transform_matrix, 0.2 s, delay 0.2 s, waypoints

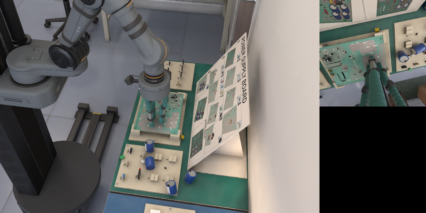R 519 -66 843, 2 -2 -100, 52 -86 2, 26. Base. Camera 655 -861 1775, -10 67 -73, 99 15 0
matrix: 0.857 0.516 0.016 0.519 0.516 -0.856 -0.017 -0.066 0.005 0.022 -1.000 0.843; gripper: 0.026
base: 0.000 0.000 0.000

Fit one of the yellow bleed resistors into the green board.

matrix: 0.862 0.506 0.017 0.519 0.506 -0.862 -0.021 -0.066 0.004 0.026 -1.000 0.843; gripper: 0.024
base: 0.000 -0.001 0.000
